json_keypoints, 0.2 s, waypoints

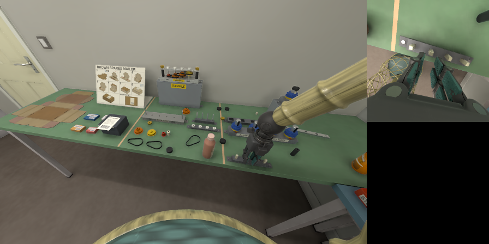R 457 -343 933, 0 0 -100, -24 -97 0, 25. Base. Camera 135 -5 1455, 76 -4 -65, -5 -100 0
{"arm": {"points": [456.2, -342.4, 1052.6, 462.0, -320.6, 932.5, 451.1, -364.8, 932.6]}, "base": [0.0, 0.0, 0.000]}

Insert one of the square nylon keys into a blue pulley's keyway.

{"arm": {"points": [456.4, -342.3, 1044.6, 462.1, -320.6, 924.5, 450.9, -364.8, 924.7]}, "base": [-0.2, 0.0, 0.001]}
